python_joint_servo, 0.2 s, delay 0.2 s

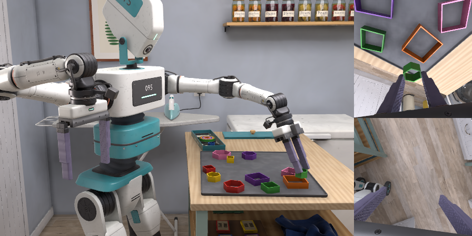R joints 36 108 -23 104 108 -100 7, 308 -523 1096, 0 0 -100, 0 -100 0, 128. L joints 88 21 -93 57 -99 60 21, 715 146 951, 44 -13 -89, 29 96 1, 41. Torso joints 390. Base. Camera 975 -1213 1418, -49 85 -21, 87 50 -1
right.servo_j([0.626, 1.886, -0.399, 1.818, 1.884, -1.743, 0.118])
right.gripper.move(0.128)
left.servo_j([1.538, 0.374, -1.630, 0.990, -1.731, 1.049, 0.371])
left.gripper.move(0.041)
torso.move(0.390)
base.move(0.000, 0.000, 0.000)

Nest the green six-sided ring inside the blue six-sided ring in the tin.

right.servo_j([0.624, 1.886, -0.391, 1.816, 1.884, -1.749, 0.119])
left.servo_j([1.550, 0.817, -1.620, 1.476, -1.567, 1.035, -0.022])
left.gripper.move(0.037)
torso.move(0.388)
